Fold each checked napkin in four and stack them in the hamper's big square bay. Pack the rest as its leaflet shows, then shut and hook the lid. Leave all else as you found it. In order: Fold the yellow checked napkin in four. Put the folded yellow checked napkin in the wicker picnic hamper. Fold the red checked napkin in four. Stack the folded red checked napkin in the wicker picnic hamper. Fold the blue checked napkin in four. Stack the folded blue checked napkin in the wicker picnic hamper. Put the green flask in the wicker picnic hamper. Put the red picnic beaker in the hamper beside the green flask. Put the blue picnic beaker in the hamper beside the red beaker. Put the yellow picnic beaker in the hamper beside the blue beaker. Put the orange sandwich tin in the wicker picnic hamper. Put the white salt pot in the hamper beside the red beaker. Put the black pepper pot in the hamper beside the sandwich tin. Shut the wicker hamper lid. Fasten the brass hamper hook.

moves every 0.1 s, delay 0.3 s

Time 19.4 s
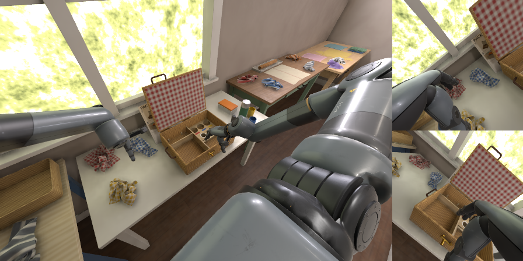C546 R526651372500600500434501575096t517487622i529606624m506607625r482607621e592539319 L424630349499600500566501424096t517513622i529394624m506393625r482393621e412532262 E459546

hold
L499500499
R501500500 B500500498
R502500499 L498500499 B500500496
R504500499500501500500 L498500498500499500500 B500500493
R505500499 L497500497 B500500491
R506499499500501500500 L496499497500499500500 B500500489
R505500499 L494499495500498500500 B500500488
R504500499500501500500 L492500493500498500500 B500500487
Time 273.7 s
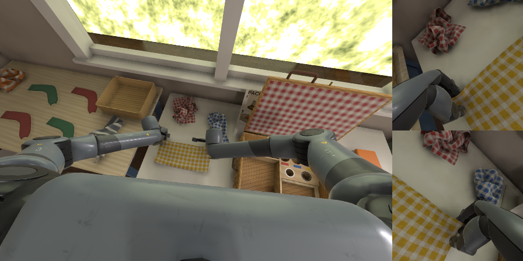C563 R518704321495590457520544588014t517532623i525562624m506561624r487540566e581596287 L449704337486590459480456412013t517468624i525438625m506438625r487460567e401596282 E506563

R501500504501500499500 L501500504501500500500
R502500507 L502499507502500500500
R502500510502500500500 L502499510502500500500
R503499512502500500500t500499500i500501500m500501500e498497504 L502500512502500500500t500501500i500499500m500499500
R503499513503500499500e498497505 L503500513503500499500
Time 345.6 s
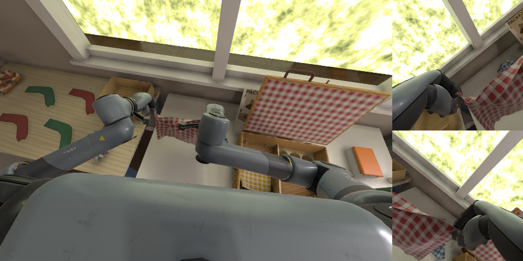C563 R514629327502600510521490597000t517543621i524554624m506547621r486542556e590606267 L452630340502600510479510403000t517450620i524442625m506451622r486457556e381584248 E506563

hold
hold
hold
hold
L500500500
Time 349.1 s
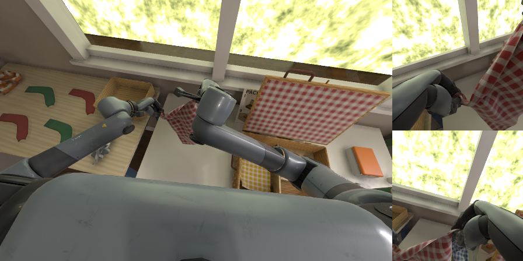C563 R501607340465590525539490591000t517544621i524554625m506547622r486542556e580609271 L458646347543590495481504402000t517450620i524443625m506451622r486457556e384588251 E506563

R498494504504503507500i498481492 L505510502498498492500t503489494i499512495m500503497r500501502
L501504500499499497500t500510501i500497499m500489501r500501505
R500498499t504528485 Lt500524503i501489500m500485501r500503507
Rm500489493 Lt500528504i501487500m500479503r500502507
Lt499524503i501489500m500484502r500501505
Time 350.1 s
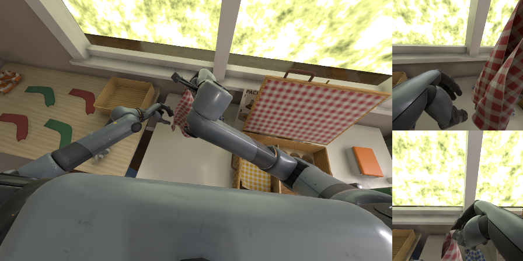C563 R496600346451579537549490587000t517544622i524554625m506547622r486542556e576611270 L466658350564576490484500401034t517479623i526429625m506428624r487460566e388593257 E506563

hold
hold
hold
hold
hold
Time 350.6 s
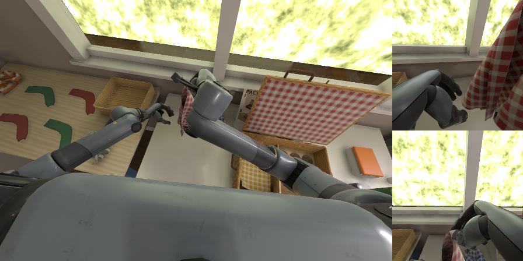C563 R496600346451579537549490587000t517544622i524554625m506547622r486542556e576611270 L466658350564576490484500401031t517477623i526429625m506429624r487460566e388593257 E506563

L499500500
L496500498500499498500
L491502497500498497500
L484503495499498496500
L479504493499498496500e485476504
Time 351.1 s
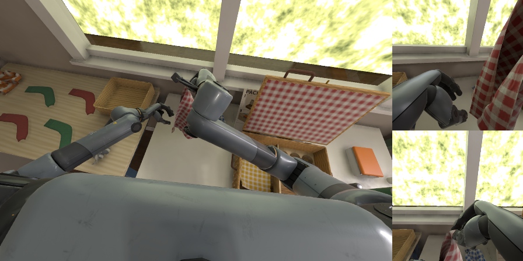C563 R496600346451579537549490587000t517544622i524554625m506547622r486542556e576611270 L466658350564576490484500401031t517477623i526429625m506429624r487460566e388593257 E506563

L475505492499498496500e484472506
L474505493500498496500e488478503
L484503495500499497500e494489500
hold
hold
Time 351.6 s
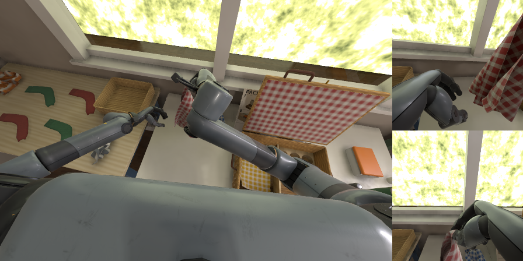C563 R496600346451579537549490587000t517544622i524554625m506547622r486542556e576611270 L457659347569571491488500401031t517477623i526429625m506429624r487460566e382584257 E506563

L500499500
hold
hold
hold
hold
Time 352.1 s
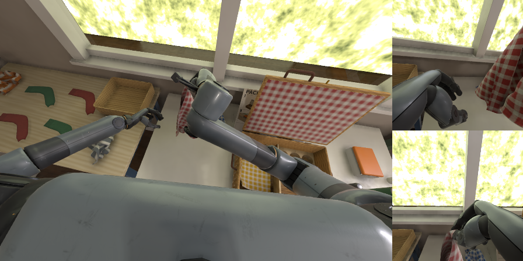C563 R496600346451579537549490587000t517544622i524554625m506547622r486542556e575611271 L453660346571570492489500401031t517477623i526429625m506429624r487460566e380581257 E506563

hold
hold
hold
hold
hold
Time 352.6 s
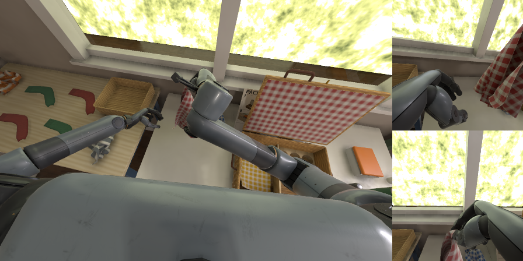C563 R496600346451579537549490587000t517544622i524554625m506547622r486542556e576611270 L453660346571570492489500401031t517477623i526429625m506429624r487460566e381581257 E506563

hold
hold
hold
hold
hold
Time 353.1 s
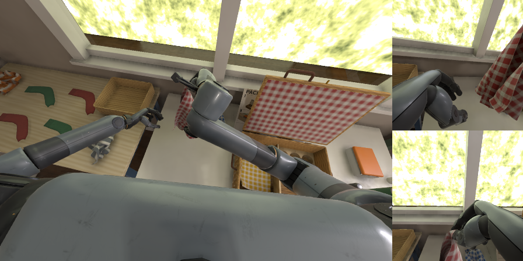C563 R496600346451579537549490587000t517544622i524554625m506547622r486542556e576611270 L453660346571570492489500401031t517477623i526429625m506429624r487460566e381581257 E506563

hold
hold
hold
hold
hold
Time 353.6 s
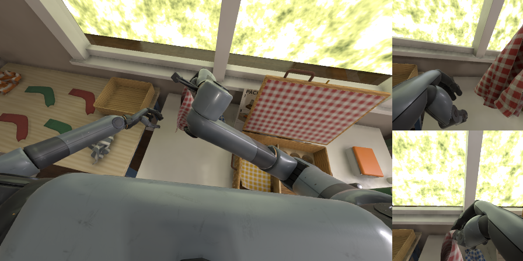C563 R496600346451579537549490587000t517544622i524554625m506547622r486542556e576611270 L453660346571570492489500401031t517477623i526429625m506429624r487460566e381581257 E506563

hold
hold
hold
hold
hold
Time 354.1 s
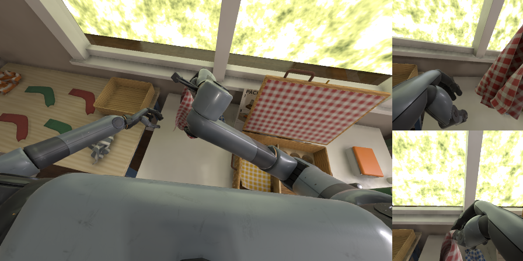C563 R496600346451579537549490587000t517544622i524554625m506547622r486542556e576611270 L453660346571570492489500401031t517477623i526429625m506429624r487460566e381581257 E506563

hold
hold
hold
hold
hold
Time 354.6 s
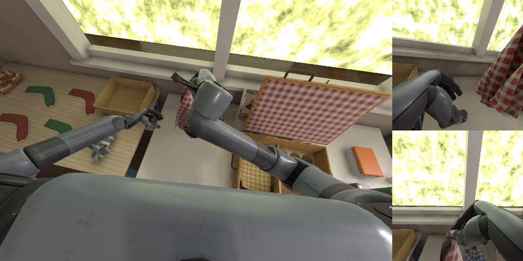C563 R496600346451579537549490587000t517544622i524554625m506547622r486542556e576611270 L453660346571570492489500401031t517477623i526429625m506429624r487460566e381581257 E506563

hold
hold
hold
hold
hold
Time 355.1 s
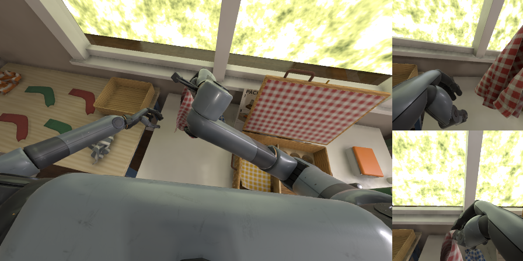C563 R496600346451579537549490587000t517544622i524554625m506547622r486542556e576611270 L453660346571570492489500401031t517477623i526429625m506429624r487460566e381581257 E506563

hold
hold
hold
hold
hold
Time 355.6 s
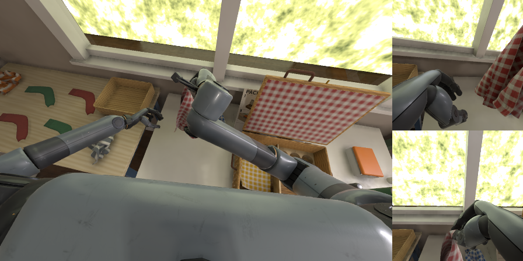C563 R496600346451579537549490587000t517544622i524554625m506547622r486542556e576611270 L453660346571570492489500401031t517477623i526429625m506429624r487460566e381581257 E506563

hold
hold
hold
hold
L501500490501495499500t500498500i500502500m500502500e498499488
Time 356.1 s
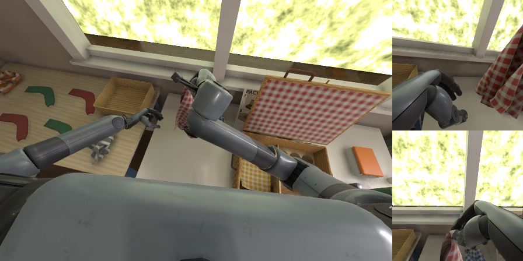C563 R496600346451579537549490587000t517544622i524554625m506547622r486542556e576611270 L453660346571570492489500401031t517477623i526429625m506429624r487460566e381581257 E506563

L503498481502491497500t500495499i500503499e501509467
L508495475502489495500t500498500i500502500e513527445
L508494476503487495500t500494499i500503499m500502499r500500499
L507496478503486496500t500502500i500499500m500500501r500499500
L507497482503486496500t500502500i500499500r500500501
L509498485503487496500t500503501i500499501m500500501r500500501
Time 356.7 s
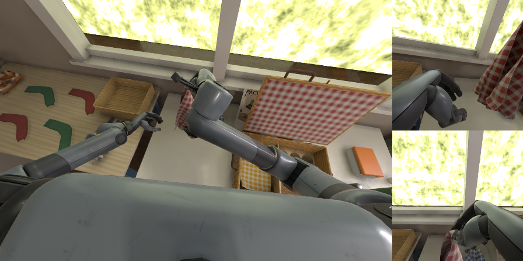C563 R496600346451579536549490587000t517544622i524554625m506547622r486542556e576610270 L453659341574568499497502400026t517474623i526431624m506431624r487460566e382586243 E506563

L511498487504487496500
L513498488504487496500
L514498488504487497500
L516499489505487497500
L517499491505488497500
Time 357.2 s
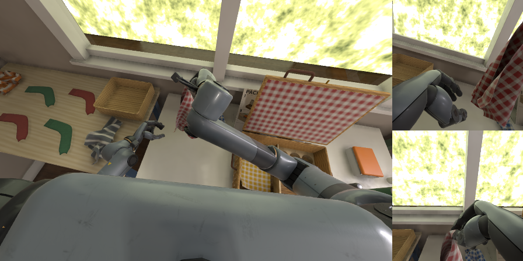C563 R496600346451579537549490587000t517544622i524554625m506547622r486542556e576611270 L459657331576560524525507403027t517475624i526431625m506432625r487460567e407602213 E506563

L512499495503491498500
L505500499
L501500500
hold
hold
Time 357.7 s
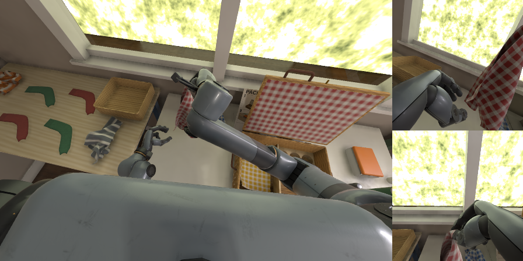C563 R496600346451579537549490587000t517544622i524554625m506547622r486542556e575611271 L466656326571554545546512412027t517475624i525431625m506432625r487460567e436605199 E506563

hold
L501500500
hold
hold
hold
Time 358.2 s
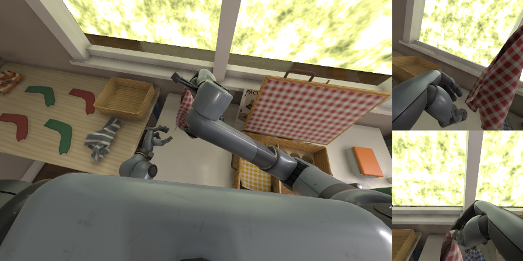C563 R496600346451579537549490587000t517544622i524554625m506547622r486542556e576611270 L467656326571554545547512412027t517475624i525431625m506432625r487460567e437605199 E506563

hold
hold
hold
hold
hold
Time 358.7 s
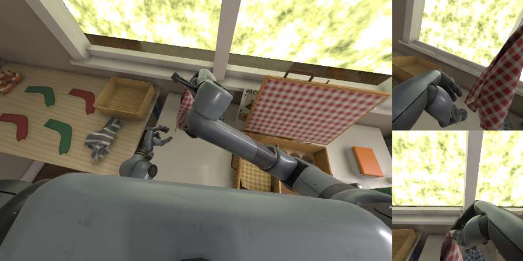C563 R496600346451579537549490587000t517544622i524554625m506547622r486542556e576611270 L467656326571554545547512412027t517475624i525431625m506432625r487460567e437605199 E506563

L505501504
L510502508
L512501509
L512500509
L511501508
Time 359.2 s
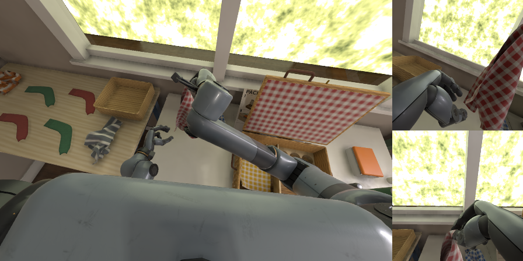C563 R496600346451579537549490587000t517544622i524554625m506547622r486542556e576611271 L468656327571554545547512412027t517475624i525431625m506432625r487460567e438606200 E506563

L509501507
L508500507
L507500507
L504500504
hold
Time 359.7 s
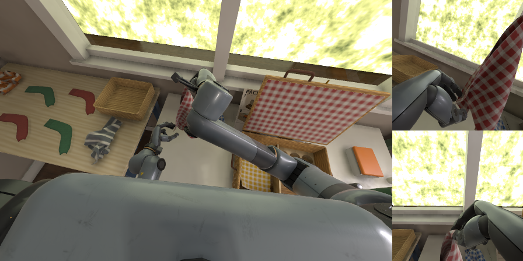C563 R496600346451579537549490587000t517544622i524554625m506547622r486542556e575611270 L474657332571554545547512412027t517475624i525431625m506432625r487460567e444609203 E506563

L500500500
hold
hold
hold
hold
hold
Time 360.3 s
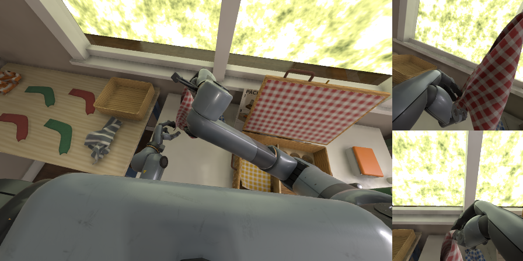C563 R496600346451579537549490587000t517544622i524554625m506547622r486542556e576611271 L475657333571554545547512412027t517475624i525431625m506432625r487460567e447610205 E506563

hold
Lt500496500i500504500m500504500
Lt500495499i500503499m500503499
Lt501485496i499508498m500507497r500500498
Lt500498499i500502499m500502499r500499500
Lt501492498i500505499m500505499r500500498
Lt501489497i500506499m500506499r500500497
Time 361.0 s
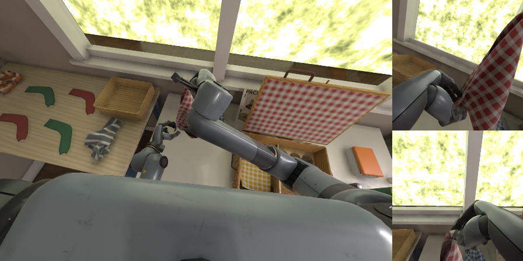C563 R496600346451579537549490587000t517544622i524554625m506547622r486542556e576611270 L475657333571554545547512412022t517473624i525434625m506434625r487460567e447610205 E506563

Lt501487496i499507498m500506497r500500497
Lt500493498i500504499m500504499r500500497
Lt500495498i500504499m500504499r500500497
Lt502486494i499509497m500507498
Lt502485494i499510497m500508497r500500497
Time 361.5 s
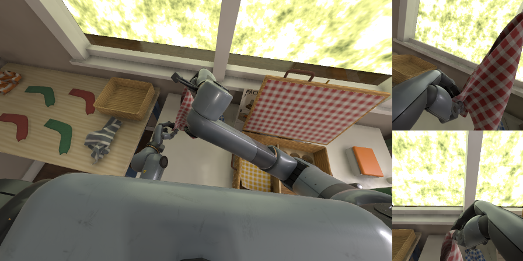C563 R496600346451579537549490587000t517544622i524554625m506547622r486542556e576611270 L475657333571554545547512412000t518457619i524442623m506443622r487460563e447610205 E506563

Lt502486495m500506498
Lt501489496r500499497
Lt501492497i499508498m500503499
Lt500496499i499506499m500502500
Lt500500501i500504500m500500501r500499499
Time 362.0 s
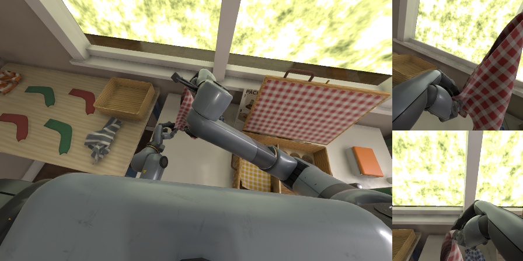C563 R496600346451579537549490587000t517544622i524554625m506547622r486542556e576611270 L475657333571554545547512412000t518456620i524443623m506447621r487460559e447610205 E506563

Lt500502501i500503499m500499501
Lt500503501i500502499r500499500
Li500502500m500499501r500500501
Lt500497499i500503499m500501500r500501503
Lt501486495i499508497m500506497
Lt503475488i499514494m500512494r500500501
Lt504473486i499515493m500512493r500499499
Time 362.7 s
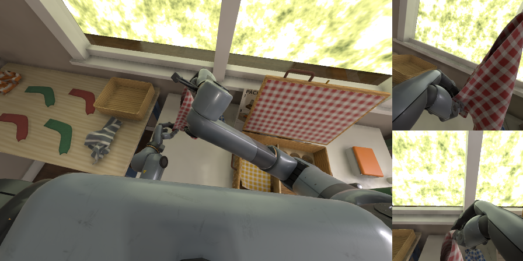C563 R496600346451579537549490587000t517544622i524554625m506547622r486542556e576611270 L475657333571554545547512412000t517460622i524444624m506446623r487458557e447610205 E506563

Lr500499498
Li499515493r500499498
hold
hold
Lm500510495r500500499
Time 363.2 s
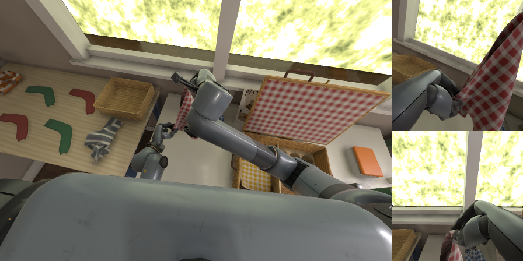C563 R496600346451579537549490587000t517544622i524554625m506547622r486542556e576611270 L475657333571554545547512412000t517455620i524445624m506450621r487458558e447610205 E506563

hold
Lt504476487i499516493
hold
R502502498499499499500 L497498499499501502500
R506506494498497496500e509497499 L492494500498504506500
R510508491497496494500e513496498 L487491501497507510500e477501503
R511509490497496493500 L486489501496508511500e471501505
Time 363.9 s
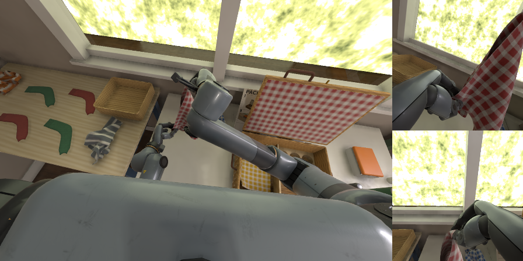C563 R496600346451579536548490587000t517544622i524554625m506547622r486542556e576611270 L475657333571554545546512412000t518455620i524445624m506451622r486457556e447610205 E506563

R509511491497496493500 L486489501495508511500t504476487
R509511491497496492500 L487488502496508511500i499517493
R509511491497495492500 L488489502496508511500m500509495
R509511491496495493500 L489489503496508511500
R509511492496496493500 L490488503496508511500t503476487
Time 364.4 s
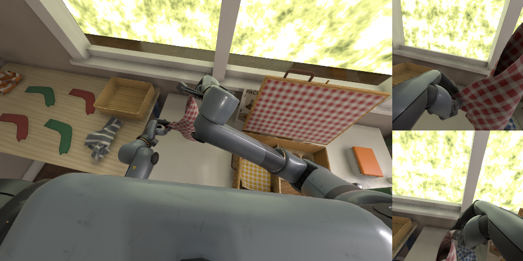C563 R501605341459586529541489591000t517544622i524554625m506547622r486542556e581609269 L468652333565570532532513406000t518454620i524445624m506452621r486457556e436610207 E506563

R508511492497496493500 L490488502496508511500
R507512492497496493500 L490489502497507511500i499518492
R507512492497497492500 L491489503498507512500m500509495
R508512492497498492500 L491489503499507513500
R507512493496498492500 L492488504499507513500
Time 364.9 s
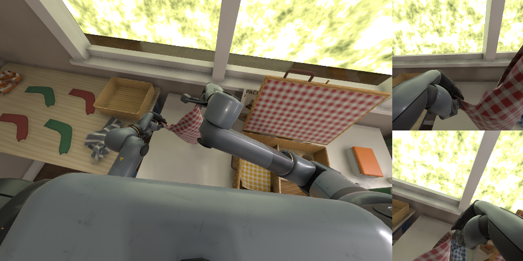C563 R506612336469593520531490594000t517544622i524554625m506547622r486542556e586608267 L462647334552584517515511402000t518453620i524444625m506452621r486457556e423610213 E506563

R506513493496499492500 L493488504499506512500
R506513493497499492500e504497502 L493488504500506512500
R506514493497498493500e505497502 L493489505500507513500
R506514493497498493500 L494488505499507513500i498519492
R506514494497498492500 L495488505499506513500
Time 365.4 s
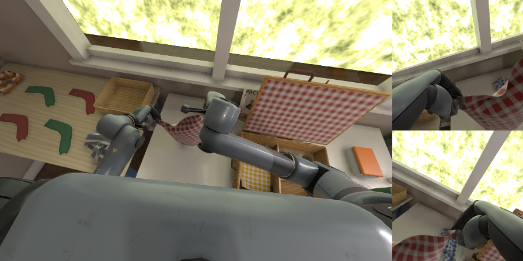C563 R510619332483598513527492596000t517544622i524554625m506547622r486542556e588607266 L456641336532594510501510401000t518453620i524444625m506453621r486457556e413610221 E506563

R506514494496499492500 L495488506499506512500
R505514494496499492500 L495488506499507512500
R504515494497498492500 L495488506499507513500
R503512496498498494500 L496490505500505510500
R502506498 L499495503500503505500
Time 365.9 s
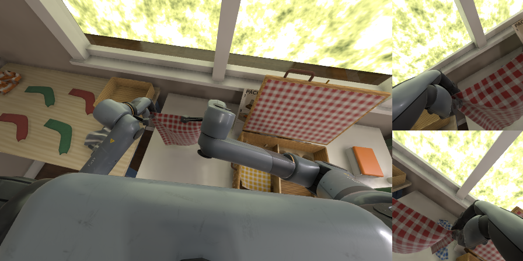C563 R514627328497600507523494597000t517544622i524554625m506547622r486542556e590606267 L452634339510599506486508401000t518453620i524444625m506453621r486457556e405608232 E506563

R501501499499500499500
L500499500500500500500t503477488
hold
L500500500i498520491m500509495
hold
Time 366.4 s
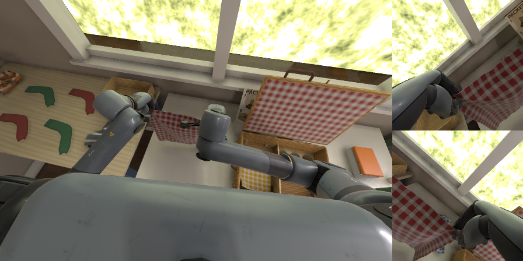C563 R515631326504600504521495598000t517544622i524554625m506547621r486542556e590606267 L450631340498600505479505402000t518453620i524444625m506453621r486457556e401607239 E506563

hold
Lt503476487
hold
hold
hold
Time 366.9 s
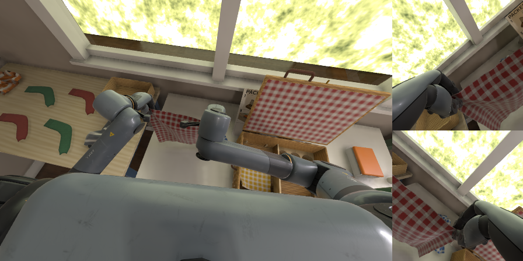C563 R515631326504600504521495598000t517544622i524554625m506547621r486542556e589606267 L450631340498600505479505402000t518452620i524444625m506453621r486457556e401607239 E506563

hold
hold
hold
hold
hold
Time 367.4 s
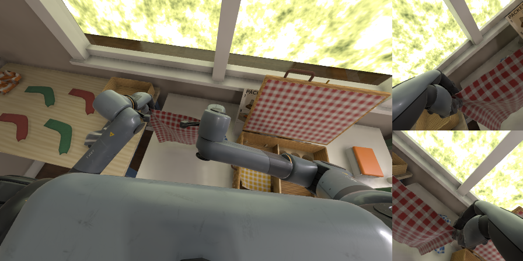C563 R515631326504600504521495598000t517544622i524554625m506547621r486542556e589606267 L451631341498600505479505402000t518452620i524444625m506452621r486457556e401607239 E506563

hold
hold
hold
hold
hold
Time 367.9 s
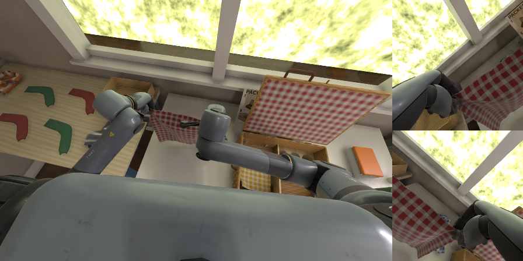C563 R515631326504600504521495598000t517544622i524554625m506547621r486542556e589606267 L451631341498600505479505402000t518452620i524444625m506452621r486457556e401607239 E506563

hold
hold
hold
hold
hold
hold
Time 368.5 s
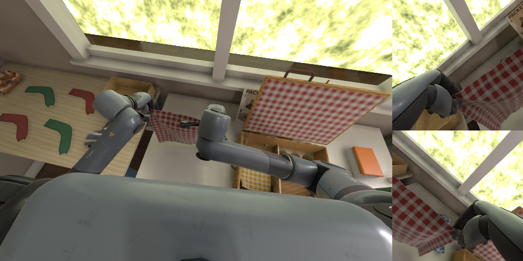C563 R515631326504600504521495598000t517544622i524554625m506547621r486542556e589606267 L451631341498600505479505402000t518452620i524444625m506452621r486457556e401607239 E506563

hold
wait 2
R501502500 L499502500
R502505499 L498504500500500501500
R502506499500500499500 L498505500
R502506500 L499506500500500501500
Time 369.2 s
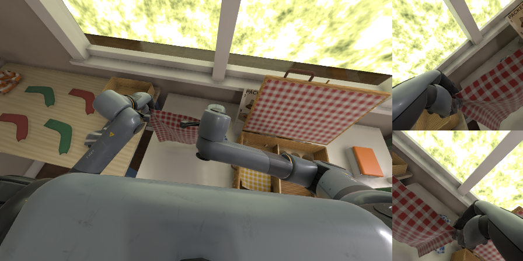C563 R515631326504600504521495598000t517544622i524554625m506547621r486542556e589606267 L450631341498600505479505402000t518452620i524444625m506452621r486457556e401607239 E506563

R502506500500500499500 L498506500
R502505499 L498505500500500501500
R501503500
R501501500 L500501500
hold
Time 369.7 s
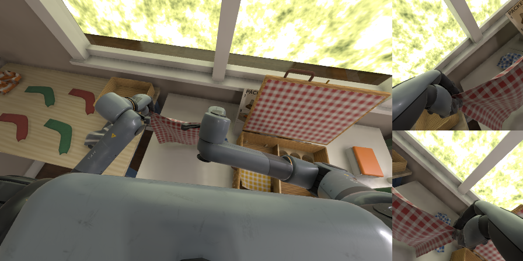C563 R516634326505600504521495598000t517544622i524554625m506547621r486542556e590606266 L449634341497600505479505402000t518452620i524444625m506452621r486457556e401607238 E506563

L500500500
hold
hold
hold
hold
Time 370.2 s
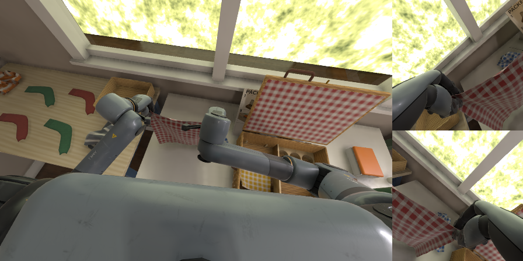C563 R517634326505600504521495598000t517544622i524554625m506547621r486542556e591606266 L449634341496600506479505402000t518452620i524444625m506452621r486457556e401607238 E506563

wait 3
R500504496 L499504497
R499508493e502500497 L498508493
R499510491e502500496 L497510491
R499511490e501501495 L497511490501500500500
R498512488501500499500e501502493 L497512488
R497512487502500499500 L497512487502500500500
R497512486502500500500 L497512486
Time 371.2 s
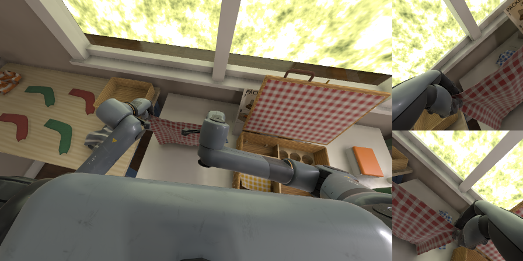C563 R516638323506600504521495598000t517544622i524554625m506547621r486542556e591606264 L448638338496600506479505402000t518452620i524444625m506452621r486457556e401606235 E506563

R497513484502500500500 L497513485502500499500
R497513484502500499500 L497513485502500499500
R496513485502500499500 L497513484502500500500
R496513486 L497512485502500500500
R497512486 L497512486
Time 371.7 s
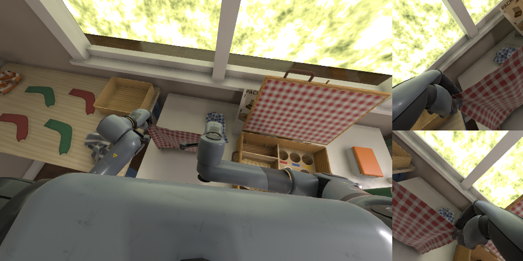C563 R515645316507600507521491597000t517544622i524554625m506547621r486542556e592608259 L446645330497600509479508403000t518452620i524444625m506452621r486457556e402604223 E506563

R498512486501500500500e501501495 L497512487
R498512487 L497513487
R497512487 L497513487500500500500
R497512487 L497512487501500500500
R497512487 L497511486
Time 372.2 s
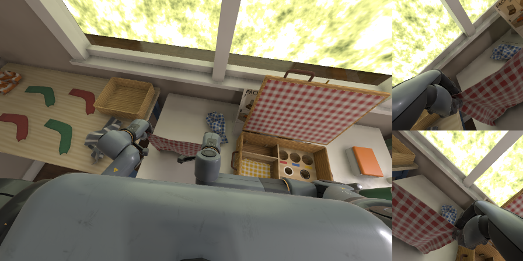C563 R513652308507599510521489597000t517544622i524554625m506547621r486542556e592610255 L445652323497599511479510403000t518452620i524444625m506452621r486457556e405600213 E506563

R497512487 L497511486
R497512486501500500500 L497512487
R498512487 L497512487501500500500
R498512487 L497512487
R498512487 L497512487
